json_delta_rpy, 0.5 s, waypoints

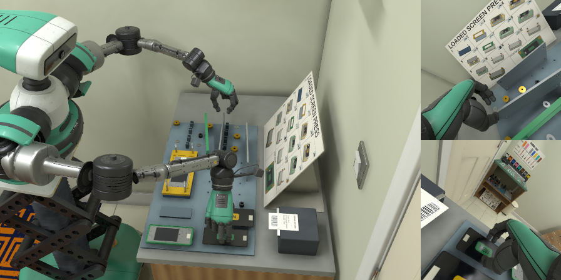R 625 -191 45, 0 0 -100, 0 -100 0, 35, tips 15 21 124, 24 72 125, 6 72 125, -10 40 67, -22 39 60. L 580 288 136, -1 0 -100, -100 0 1, 22, tips 15 -29 124, 23 -66 125, 6 -66 125, -10 -41 66, -21 -40 59. Base. Camera 680 -966 1080, -9 75 -66, 99 10 -2

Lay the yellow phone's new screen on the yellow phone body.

{"right": {"position": {"x": 0.3, "y": -5.6, "z": -16.4}, "rotation": {"roll": 0.0, "pitch": -0.1, "yaw": 0.0}, "thumb": {"thumb_x": 0.1, "thumb_y": -0.4, "thumb_z": 0.1}, "index": {"index_x": 0.0, "index_y": 0.1, "index_z": 0.5}, "middle": {"middle_x": 0.0, "middle_y": 0.3, "middle_z": -0.2}, "ring": {"ring_x": 0.0, "ring_y": -0.4, "ring_z": -0.1}, "little": {"little_x": 0.7, "little_y": 0.0, "little_z": 0.0}}, "left": {"position": {"x": 0.1, "y": 0.1, "z": 0.1}, "thumb": {"thumb_x": -0.1, "thumb_y": -0.1, "thumb_z": 0.0}, "index": {"index_x": 0.0, "index_y": -0.2, "index_z": -0.1}, "middle": {"middle_x": 0.0, "middle_y": -0.2, "middle_z": 0.0}, "ring": {"ring_x": -0.1, "ring_y": -0.1, "ring_z": -0.5}, "little": {"little_x": -0.5, "little_y": -0.1, "little_z": -0.5}}}
